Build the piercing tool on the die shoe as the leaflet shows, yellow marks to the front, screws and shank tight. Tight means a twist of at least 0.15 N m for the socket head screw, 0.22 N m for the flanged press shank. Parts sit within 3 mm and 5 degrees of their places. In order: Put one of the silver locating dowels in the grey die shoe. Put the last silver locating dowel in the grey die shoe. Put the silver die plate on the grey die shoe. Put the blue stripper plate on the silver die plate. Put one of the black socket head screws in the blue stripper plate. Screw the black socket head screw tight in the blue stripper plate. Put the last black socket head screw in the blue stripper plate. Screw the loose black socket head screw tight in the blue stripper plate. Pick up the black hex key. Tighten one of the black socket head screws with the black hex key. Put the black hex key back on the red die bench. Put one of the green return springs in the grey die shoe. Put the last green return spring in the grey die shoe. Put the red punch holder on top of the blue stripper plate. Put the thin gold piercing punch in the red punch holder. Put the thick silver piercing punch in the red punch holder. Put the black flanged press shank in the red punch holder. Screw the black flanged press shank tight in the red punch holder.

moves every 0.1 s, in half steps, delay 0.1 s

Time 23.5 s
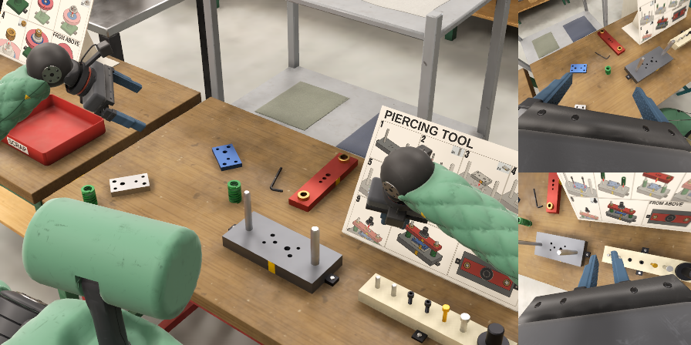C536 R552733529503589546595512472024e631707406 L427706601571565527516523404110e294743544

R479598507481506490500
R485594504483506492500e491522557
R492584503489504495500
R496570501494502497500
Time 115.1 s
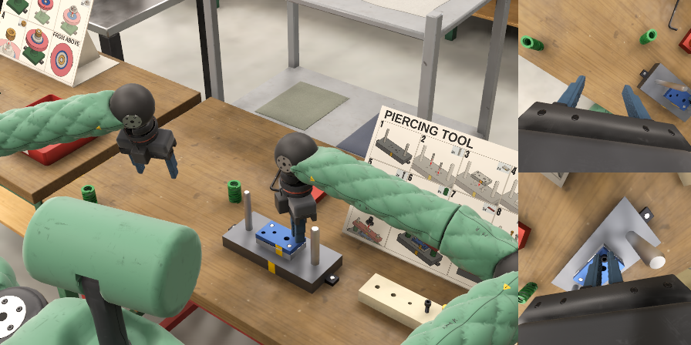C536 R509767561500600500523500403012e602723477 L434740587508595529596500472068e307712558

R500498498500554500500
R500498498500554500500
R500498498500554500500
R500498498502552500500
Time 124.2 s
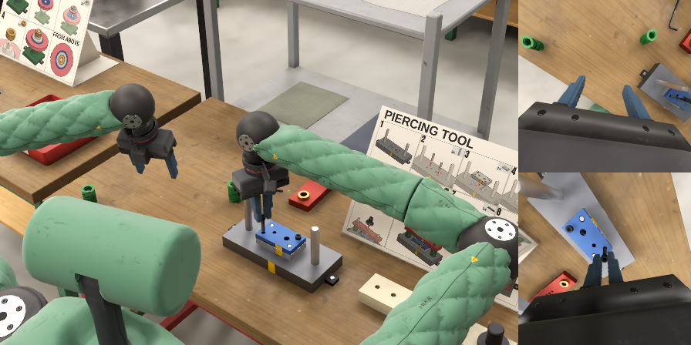C536 R490758567500600500411500454012e589717491 L434740587508595529596500472068e307712558

R500508496
hold
R500500498
hold
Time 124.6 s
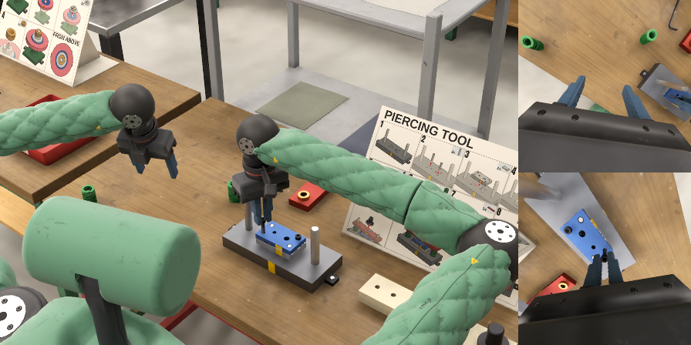C536 R490760567500600500411500454012e590718490 L434740587508595529596500472068e307712558

hold
R500508496500484500500
R500520496500468500500
R502526496500462500500
R502524496500464500500
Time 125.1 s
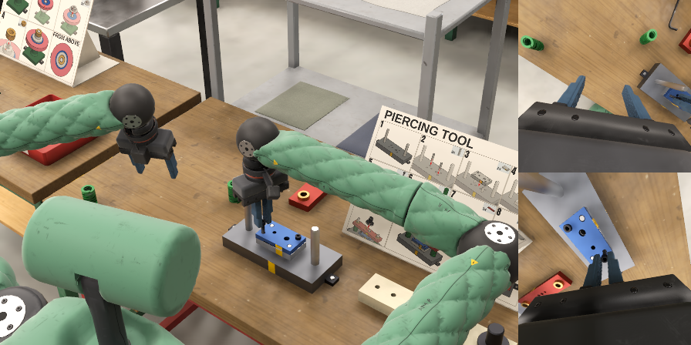C536 R490762567500600500417500444012e590720490 L434740587508595529596500472068e307712558

R500518496500478500500
R498510498500492500500
hold
hold
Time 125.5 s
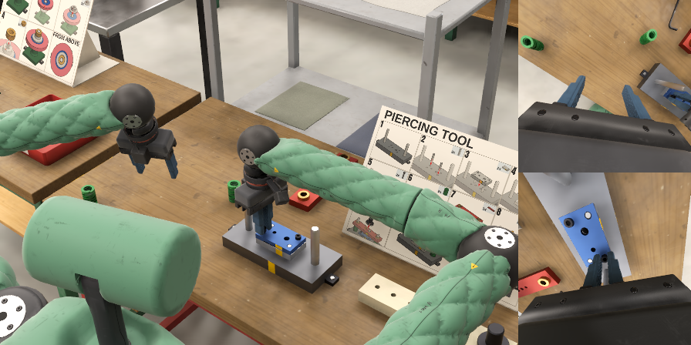C536 R490766567500600500428500431012e590722490 L434739587508595529596500472068e307712558

hold
R500502498500546500500
R500502498500590500500
R500502498500610500500
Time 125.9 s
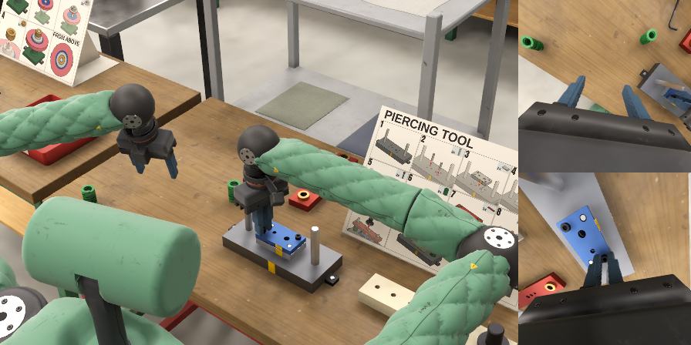C536 R490766567500600500415500448012e590722490 L434740587508595529596500472068e307712558

R500502498502612500500
R500502498502612500500
R500502498500610500500e495502505
R500502498500612500500
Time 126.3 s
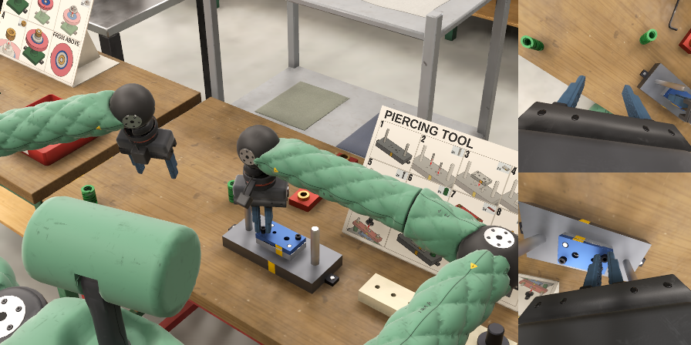C536 R490766567500600500403500525012e590722490 L434740587508595529596500472068e307712558

R500502498500614500500
R500502498500612500500
R500502498500612500500
R500502498502614500500e496498503
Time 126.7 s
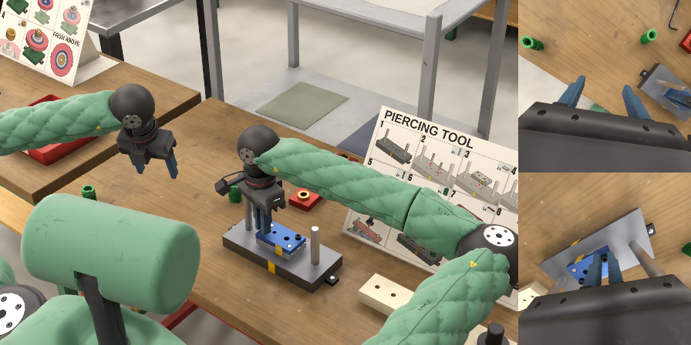C536 R490766567500600499451501587012e590721490 L434740587508595529596500472068e307711558

R500502498502612500500
R500502498500614500500
R500502498500614500500
R500502498500614500500
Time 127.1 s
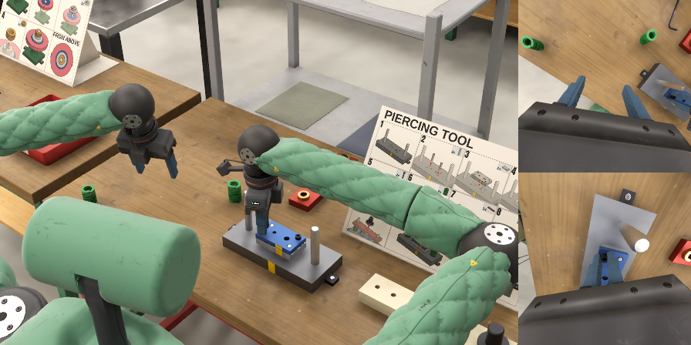C536 R490766567500600499530501595012e590720490 L434739587508595529596500472068e307712558

R500502498500612500500
R500502498500612500500
R500502498500614500500
R500502496500614500500
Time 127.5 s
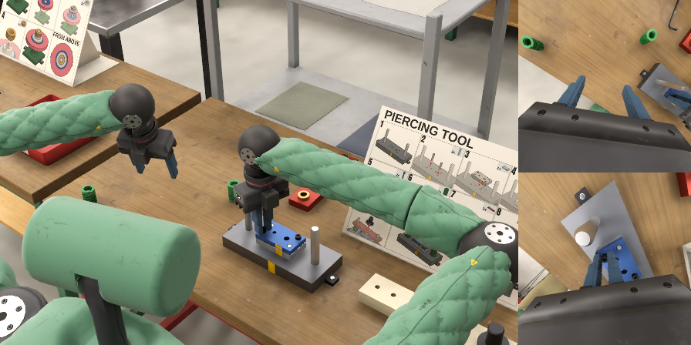C536 R490766567499600500590501544012e590719490 L434740587508595529596500472068e307712558

R500502496500612500500e496494503
R500502496500614500500
R500502496500614500500
R500502496500612500500
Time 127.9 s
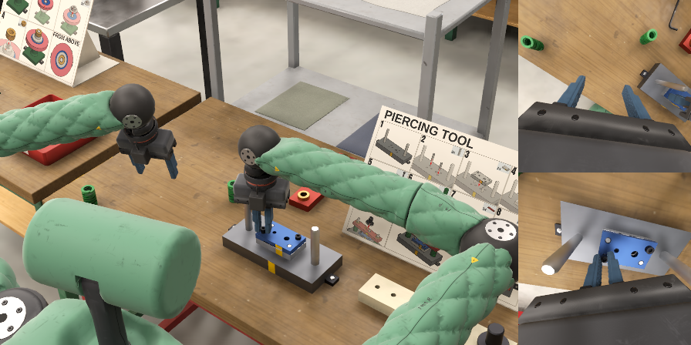C536 R490766567499600500594501465012e590717490 L434740587508595529596500472068e307712558

R500502496500614500500
R500502498500616500500
R500502498500612500500
R500502498500612500500
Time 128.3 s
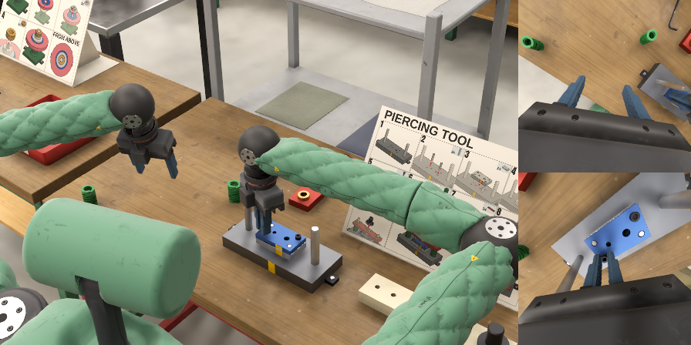C536 R490766567500600500540500408012e590716490 L434739587508595529596500472068e307712558

R500502498500614500500
R500502498500594500500
R500502498500552500500
hold
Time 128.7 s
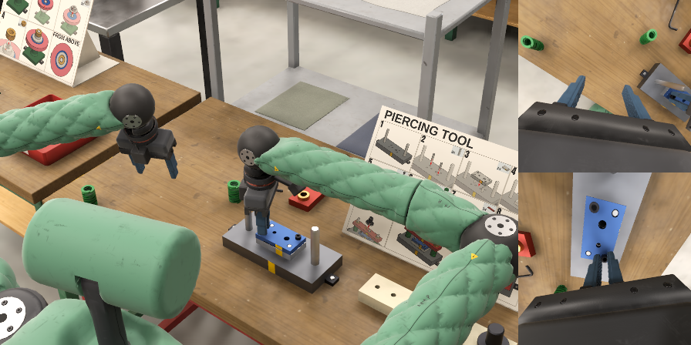C536 R490766567500600500471500404012e590715490 L434740587508595529596500472068e307712558

hold
R500500498500496500514
R500498498500486500508
R500498498500450500500
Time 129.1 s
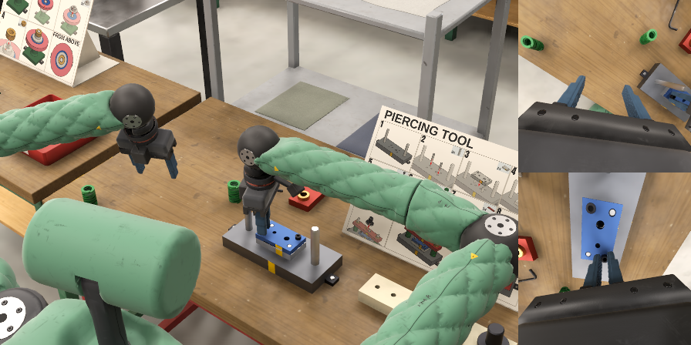C536 R490766567500600500471500404012e590715490 L434740587508595529596500472068e307712558

R498498498500414500500
R499496496500394500500
R500496496500388500500
R500496496500388500500
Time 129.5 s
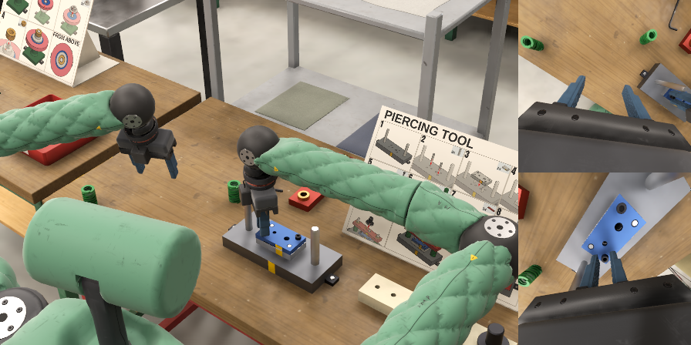C536 R490766567500600500532500405020e590716490 L434740587508595529596500472068e307712558

R500496498500392500500
R500498498500390500500
R500498498500390500500
R500498496500390500500
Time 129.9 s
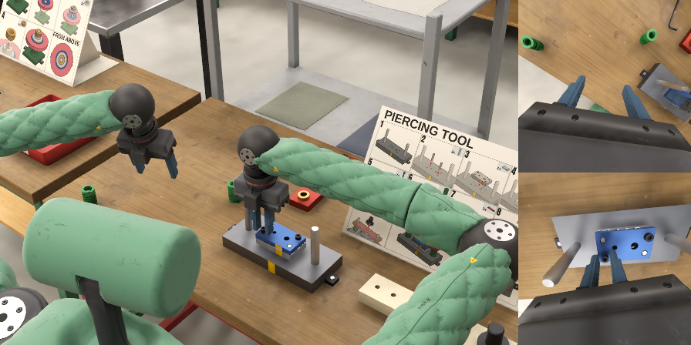C536 R490766567500600500590500457020e590718490 L434740587508595529596500472068e307712558

R500496496502390500500e495506505
R500496496502390500500 Le502498502
R500496498500390500500e495508505
R500502498498390500500 Le505512505
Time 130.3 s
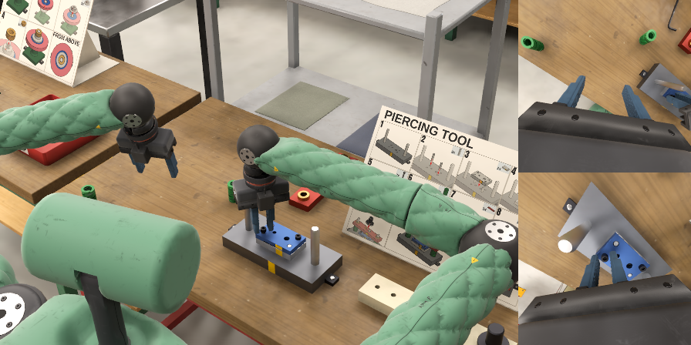C536 R490766567500600500593500536020e590718490 L434740587508595529596500472068e307710558

R500492500500392500500e496500503
R500502496500388500500 Le503514504
R502492498500388500500e495508505
R500494496500390500500e495514505 Le500492502
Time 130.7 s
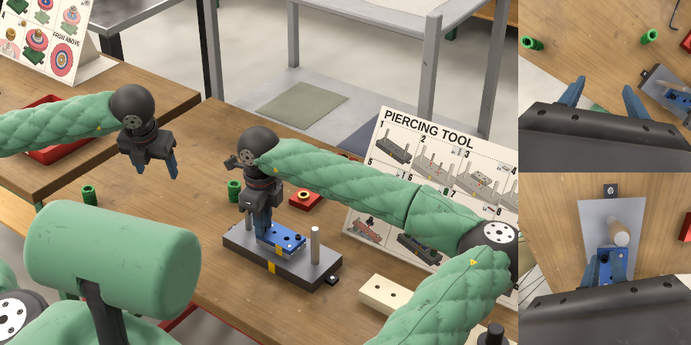C536 R490766568500600500539500592020e590719490 L434739588508595529596500472068e307713558

R501504494500390500500
R500498498500390500500
R500494498500388500500
R500498496500390500500
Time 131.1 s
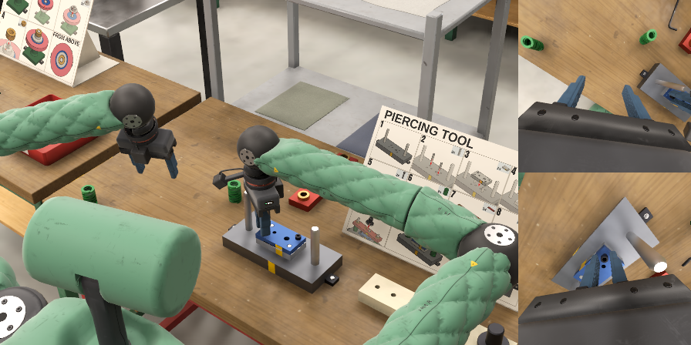C536 R490766567500600500461500592020e590721490 L434739587508595529596500472068e307712558

R500498496500388500500
R500496498500390500500
R500496498500390500500
R500498498500390500500
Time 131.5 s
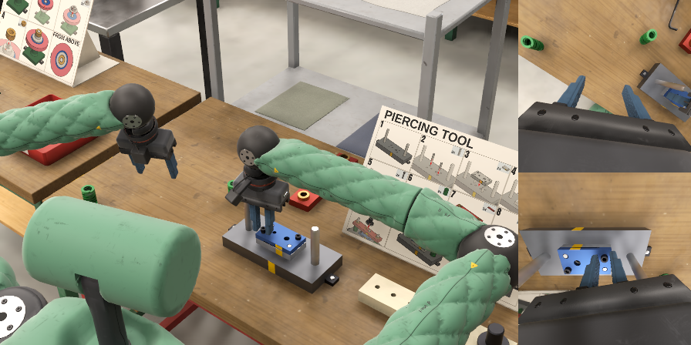C536 R490766567500600500406500535020e590722490 L434739587508595529596500472068e307712558

R500498496500392500500
R500498496500390500500
R502496498500388500500
R500496498500412500500
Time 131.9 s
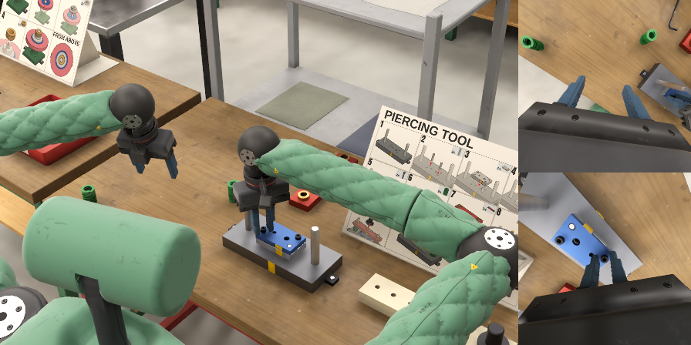C536 R490766567500600500410500457020e590723490 L434740587508595529596500472068e307712558

R500496498500452500500
hold
hold
hold
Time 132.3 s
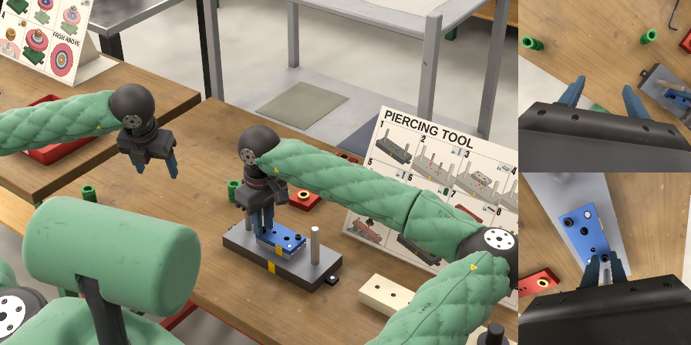C536 R490766567500600500427499431020e590723490 L434740587508595529596500472068e307712558

R500498496500514500480
R500498496500532500500
R500498496502566498500
R500498496502596498500
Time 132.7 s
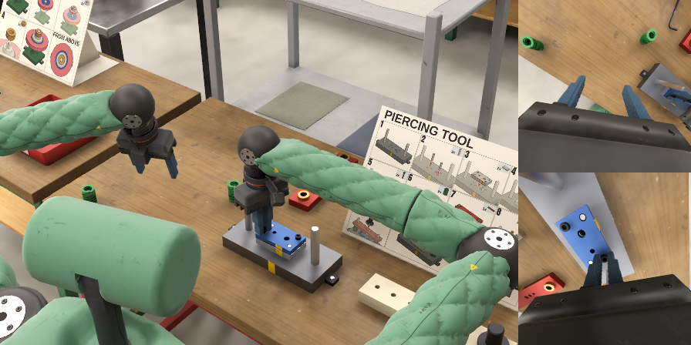C536 R490766567500600500417500444012e590723490 L434740587508595529596500472068e307712558

R500498496500612500500
R500498496500614502500e495500505
R500498496500614502500
R500498496500614500500
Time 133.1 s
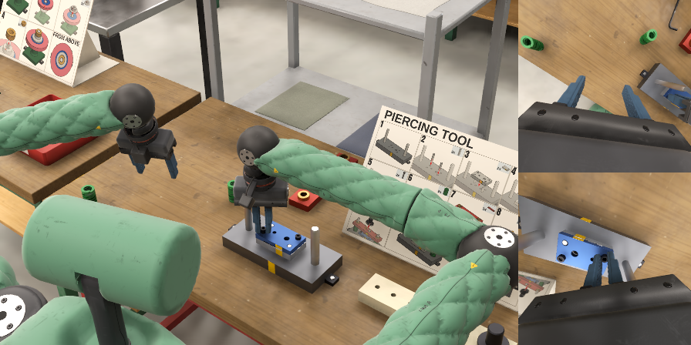C536 R490766567500600500402500520012e590722490 L434739587508595529596500472068e307711558

R500498496500616500500
R500498496500614500500
R500498496500616500500
R500498498500614500500e496498503 Le504502502
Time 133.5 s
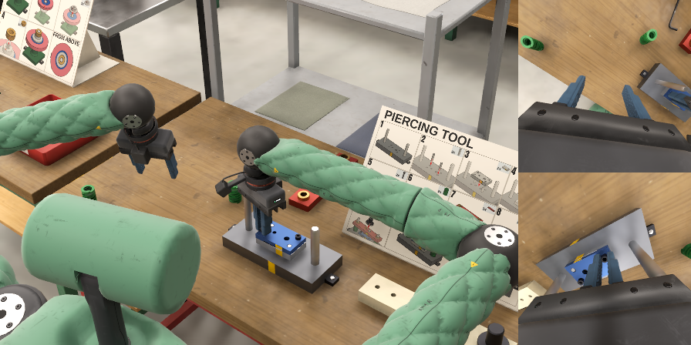C536 R490766567500600500449501586012e590721490 L434740587508595529596500472068e307711558

R500498498500614500500 Le505508505
R500498498502616500500
R500498498502616500500
R500498498500612500500
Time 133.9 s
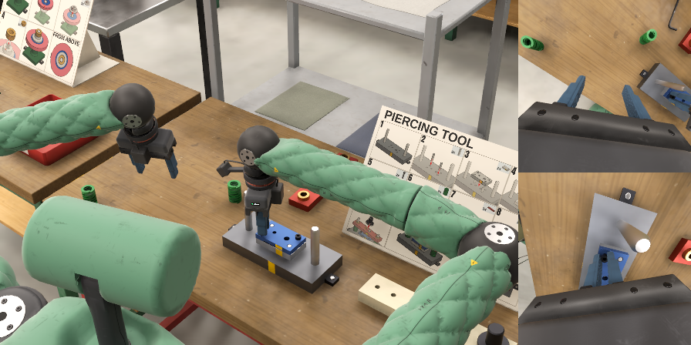C536 R490766567500600500530500595012e590720490 L434739587508595529596500472068e307711558

R500498498500614500500
R500498498502616500500
R500498498502616500500
R500498498502616500500
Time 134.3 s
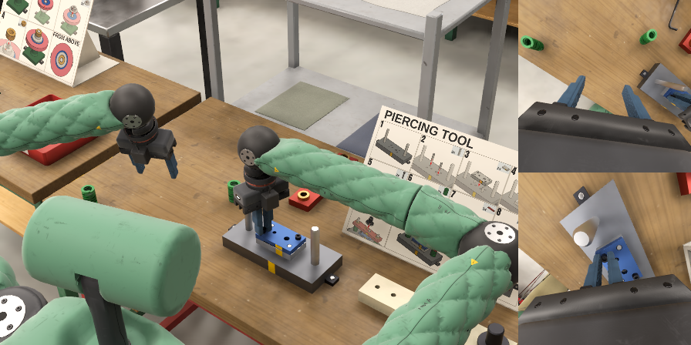C536 R490766567500600500590500543012e590719490 L434740587508595529596500472068e307711558

R500498498500614500500
R500498498500612500500
R500498498500614500500
R500498498500614500500e496492503
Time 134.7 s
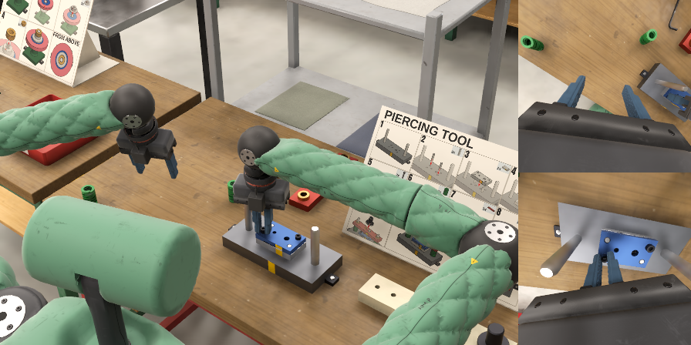C536 R490766567500600500592500462012e590719490 L434740587508595529596500472068e307711558

R500498498500614500500
R500498498500616500500
R500498498500612500500
R500498498500614500500
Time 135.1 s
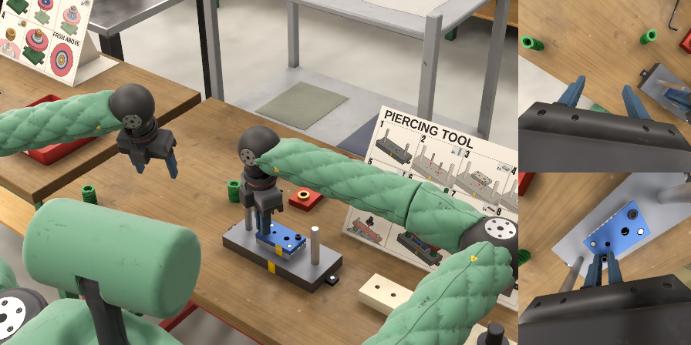C536 R490766567500600500535500406012e590717490 L434739587508595529596500472068e307712558

R500498498500614498500
R500498498500582498500
R500498498500536500500
hold
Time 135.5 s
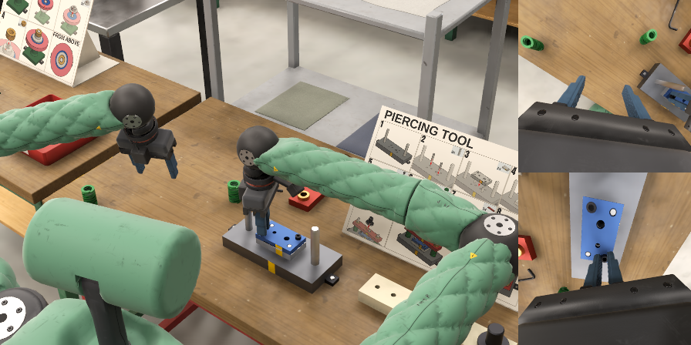C536 R490766567501600500468500405012e590715490 L434740587508595529596500472068e307712558

hold
R500498496502496500515
R500498498502486500509
R500498498500450500500
R500496496500412500500
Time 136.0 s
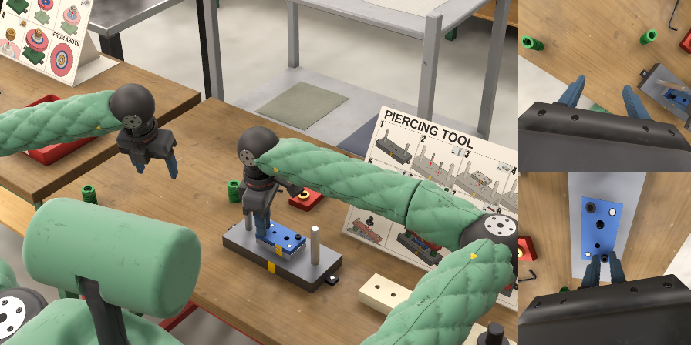C536 R490767567500600500472500404027e590715490 L434740587508595529596500472068e307712558

R500496496500392500500
R500496496500390500500
R500496498500390500500
R500496498500390500500
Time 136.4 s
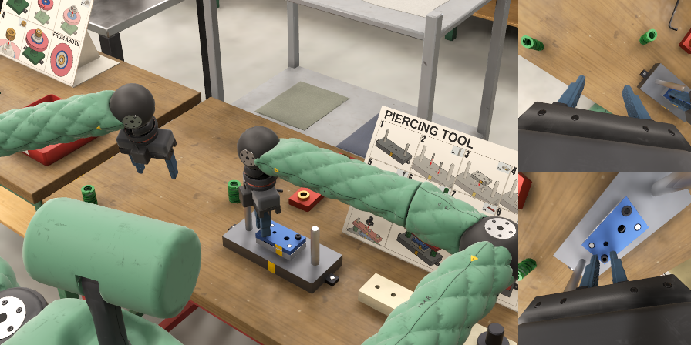C536 R490767567500600500541500409021e590717490 L434740587508595529596500472068e307712558

R500498498500390500500
R500498496500388500500
R500498496500390500500
R500496496500390500500
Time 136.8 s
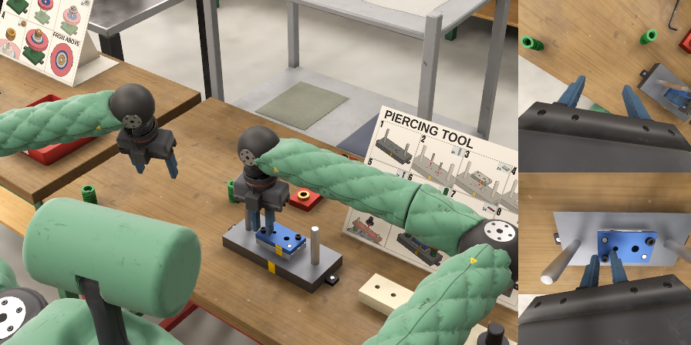C536 R490767567500600500594500466021e590718490 L434740587508595529596500472068e307712558

R500496498500392500500
R500498498502390500500
R500498498500388500500
R502496496500388500500e495504505
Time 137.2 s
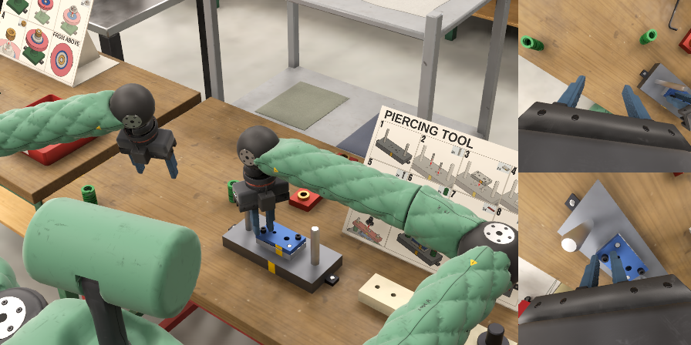C536 R490767567500600500590500544021e590720490 L434740587508595529596500472068e307712558

R500496498500388500500 Le502498502
R500498496500390500500e495506505
R500502496500388500500 Le505512505
R502492498500390500500
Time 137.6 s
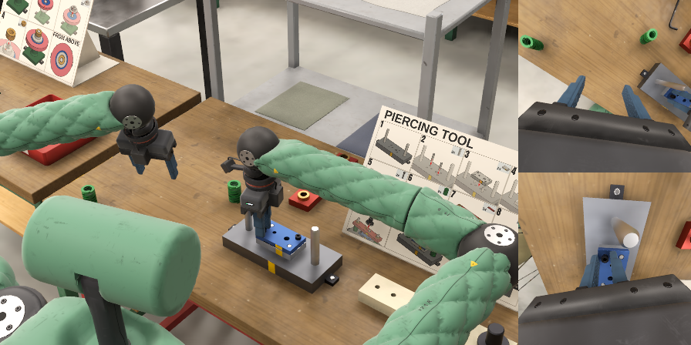C536 R490767567500600500530500595021e590721490 L434740587508595529596501472068e307711558

R500502496498390500500
R500492498500388500500
R500496498500388500500
R500498496500390500500
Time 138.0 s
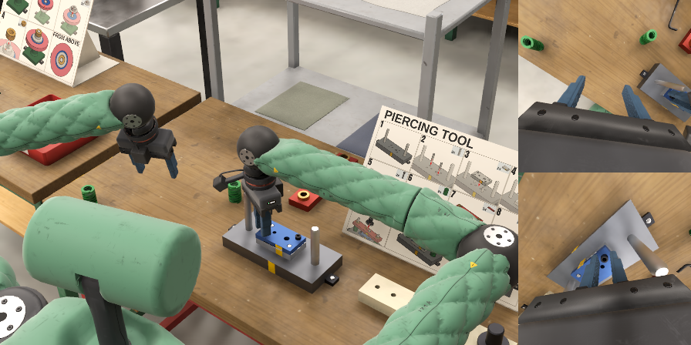C536 R490766567500600500452500588021e590722490 L434739587508595529596500472068e307711558

R500498498500388500500
R500498498500390500500
R500496498500392500500
R500496496500392500500
